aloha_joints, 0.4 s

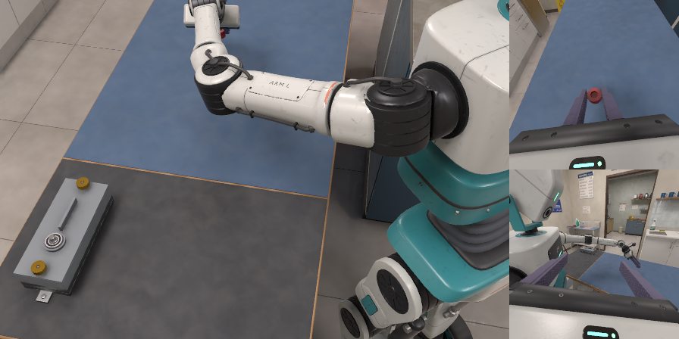R joints 22 47 37 130 -45 89 -5, 275 -197 428, 16 97 -19, 97 -19 -16, 128. L joints 72 33 -75 55 -95 42 -14, 750 210 83, 60 -35 -72, -51 -86 0, 34. Torso joints 402. Base. Camera -312 654 883, 57 -29 -77, -46 -89 0
[1.259, 0.569, -1.316, 0.965, -1.666, 0.732, -0.242, 0.26, 0.376, 0.822, 0.651, 2.268, -0.787, 1.559, -0.089, 1.00, 0.402, 0.000, 0.000, 0.000]

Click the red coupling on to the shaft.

[1.286, 0.754, -1.364, 1.247, -1.844, 0.746, 0.109, 0.19, 0.376, 0.822, 0.651, 2.269, -0.786, 1.558, -0.089, 1.00, 0.402, 0.000, 0.000, 0.000]
